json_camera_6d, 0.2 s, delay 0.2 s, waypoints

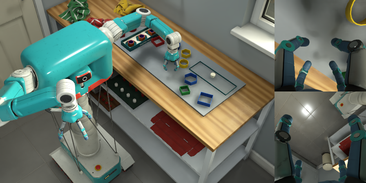R -251 142 1315, 2 67 74, 74 -51 44, 126, tips 0 -73 123, 72 0 123, 0 72 123, -72 0 123. L 207 -157 1993, 1 66 75, 77 -48 42, 61, tips 0 37 123, 37 0 123, 0 -37 123, -37 0 123. Base. Camera 1459, -2 -67 -75
{"right": {"position": [-0.251, 0.142, 1.315], "rotation": [-0.673, -0.542, 0.503, 0.740, -0.511, 0.438], "gripper": 0.126, "thumb": [0.000, -0.073, 0.123], "index": [0.072, 0.000, 0.123], "middle": [0.000, 0.072, 0.123], "ring": [-0.072, 0.000, 0.123]}, "left": {"position": [0.207, -0.157, 1.993], "rotation": [-0.637, -0.574, 0.514, 0.771, -0.480, 0.419], "gripper": 0.061, "thumb": [0.000, 0.037, 0.123], "index": [0.037, 0.000, 0.123], "middle": [0.000, -0.037, 0.123], "ring": [-0.037, 0.000, 0.123]}, "base": [0.000, 0.000, 0.000]}

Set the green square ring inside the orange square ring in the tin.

{"right": {"position": [-0.252, 0.142, 1.315], "rotation": [-0.672, -0.546, 0.500, 0.740, -0.509, 0.439], "gripper": 0.126, "thumb": [0.000, -0.073, 0.123], "index": [0.072, 0.000, 0.123], "middle": [0.000, 0.072, 0.123], "ring": [-0.072, 0.000, 0.123]}, "left": {"position": [0.235, -0.121, 1.961], "rotation": [-0.547, -0.620, 0.563, 0.837, -0.413, 0.358], "gripper": 0.061, "thumb": [0.000, 0.037, 0.123], "index": [0.037, 0.000, 0.123], "middle": [0.000, -0.037, 0.123], "ring": [-0.037, 0.000, 0.123]}, "base": [0.000, 0.000, 0.000]}
